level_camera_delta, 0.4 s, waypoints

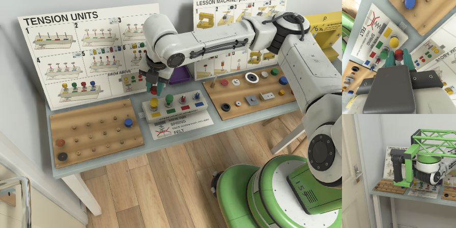R 17 606 491, 0 100 0, -94 0 33, 25. Base. Camera 704, 10 83 54, 99 -12 0

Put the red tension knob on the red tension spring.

R540500510499418499494 B500500500
